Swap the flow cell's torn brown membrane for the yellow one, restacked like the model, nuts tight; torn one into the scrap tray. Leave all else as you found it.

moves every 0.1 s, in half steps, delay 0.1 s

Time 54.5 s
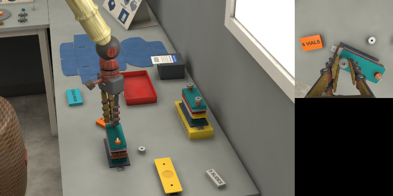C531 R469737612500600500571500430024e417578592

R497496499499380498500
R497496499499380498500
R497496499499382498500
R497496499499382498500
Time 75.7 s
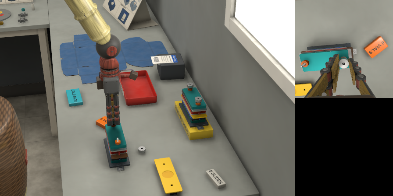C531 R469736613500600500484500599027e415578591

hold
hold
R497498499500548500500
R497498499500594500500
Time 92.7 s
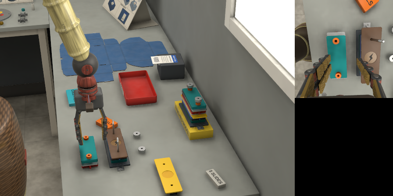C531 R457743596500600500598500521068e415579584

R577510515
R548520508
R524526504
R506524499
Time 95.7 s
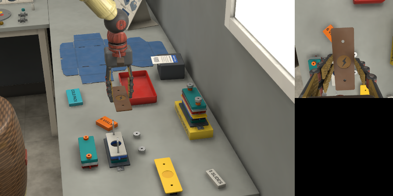C531 R476720633500600499598500521055e412576600

R514498615
R514498615
R514496615
R512496616
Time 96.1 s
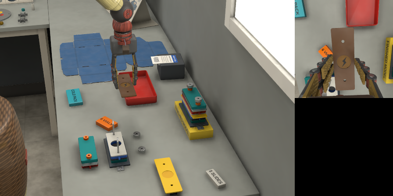C531 R479720654500600499598500521055e414580609

R514494615
R513496613
R513498613
R513504613
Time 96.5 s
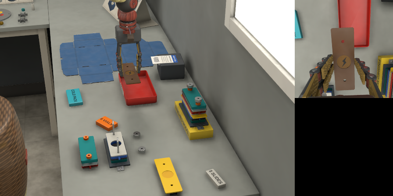C531 R482720678500600499598500521055e417589621

R512514611
R512532602
R510550588
R507566563
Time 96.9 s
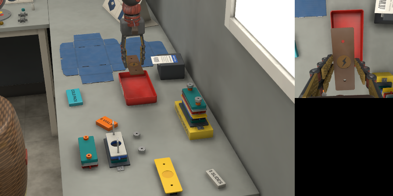C531 R485724701500600499598500521055e421602635

R503574539
R500566515
R499552503
R500532496
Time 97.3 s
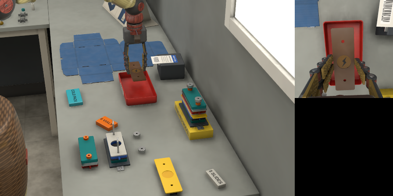C531 R486738711500600499598500521055e424616642

R498518496
R498506496
hold
R499498498
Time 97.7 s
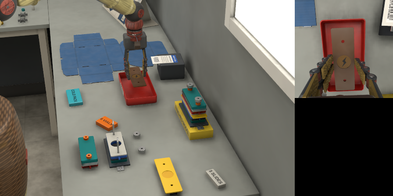C531 R486744711500600500598500521055e425619643

R499496498
hold
hold
hold
hold
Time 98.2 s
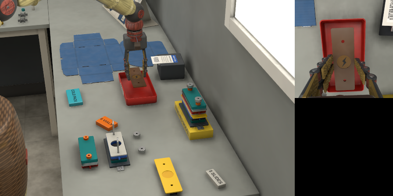C531 R486744711500600500598500521055e425620643

R498494496
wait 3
R498508496
R499522498
R499542498
R500552500
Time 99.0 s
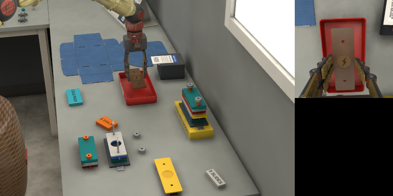C531 R486746711500600500598500521055e425621644

R496552497
R498538496
R498520496
R498510496500500500510
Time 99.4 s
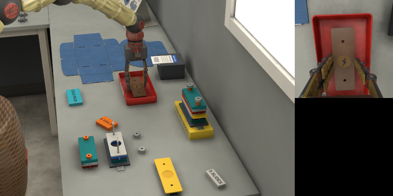C531 R486757711500600500598500521055e427628645

R496502497500500500507
hold
hold
R498496496
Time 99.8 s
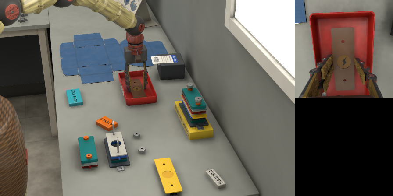C531 R486758711500600500598500521057e427630645

hold
hold
hold
R497482499
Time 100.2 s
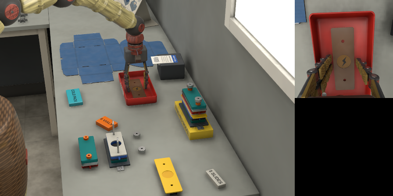C531 R486759711500600500598500521062e427630645

R496464497
R498432496
R498408492
R503388483
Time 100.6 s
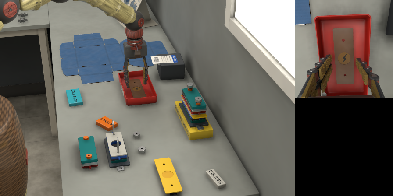C531 R486750711500600500598500521062e426625644

R504386467
R511396442
R516412420501500502508
R521440398
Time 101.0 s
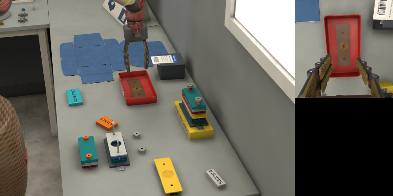C531 R488729703501600500598499521062e423609638

R522462386
R523482379
R523490379
R523496379497500499500
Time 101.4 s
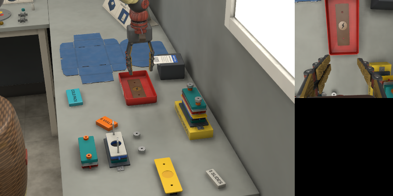C531 R493723681500600501598500521070e423596625

R523498379
R523496379
R523496379498500501500
R525496378
